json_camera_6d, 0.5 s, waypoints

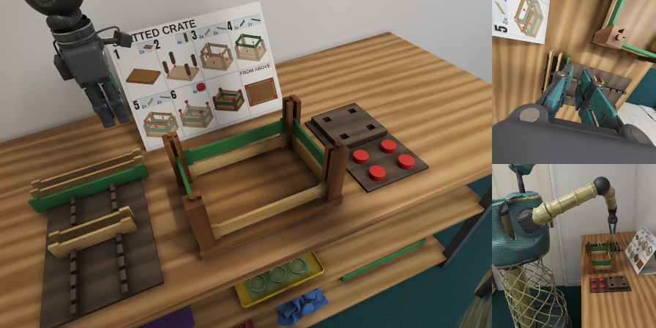R -264 -102 620, 10 70 71, 38 63 -68, 16. Base. Camera 1361, -9 -70 -71
{"arm": {"position": [-0.264, -0.102, 0.620], "rotation": [0.921, -0.333, 0.201, 0.377, 0.633, -0.676], "gripper": 0.016}, "base": [0.000, 0.000, 0.000]}

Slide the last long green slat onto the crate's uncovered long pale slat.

{"arm": {"position": [-0.325, -0.032, 0.674], "rotation": [0.921, -0.329, 0.206, 0.378, 0.639, -0.669], "gripper": 0.016}, "base": [0.000, 0.000, 0.000]}
